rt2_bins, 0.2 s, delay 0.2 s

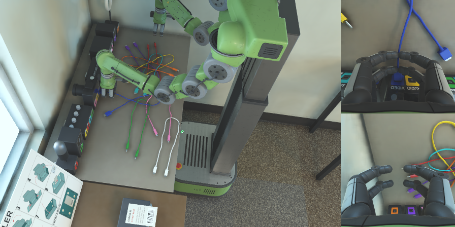R 367 -406 73, 0 0 -100, 0 100 0, 21, tips 18 -18 131, 18 18 131, -18 18 131, -18 -18 131. L 552 35 24, 1 -3 -100, -1 100 -3, 0, tips 19 7 131, 18 -7 132, -18 -8 131, -18 8 131. Base. Camera 231 1005 1337, 0 -57 -82, -99 -12 8

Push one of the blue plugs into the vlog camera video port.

0 128 128 128 128 128 128 213 128 128 128 128 128 128 128 128 128 128 128 128 128 128 128 128 128 128 255 128 127 127 128 130 127 128 129 127 128 126 127 128 128 128
